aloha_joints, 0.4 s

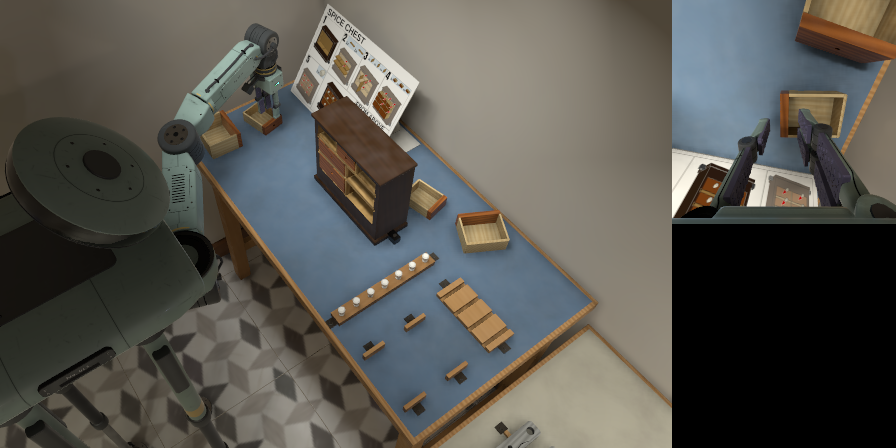R joints -70 99 83 51 -93 -101 5, 707 462 83, 0 0 -100, -22 98 0, 36. Torso joints 598. Base. Camera 98 -714 1339, 34 47 -82, 81 -59 0
[-1.215, 1.729, 1.449, 0.887, -1.623, -1.767, 0.091, 0.30, 0.598, 0.000, 0.000, 0.000]

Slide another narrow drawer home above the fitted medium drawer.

[-1.225, 1.703, 1.453, 0.910, -1.605, -1.744, 0.080, 0.30, 0.598, 0.000, 0.000, 0.000]
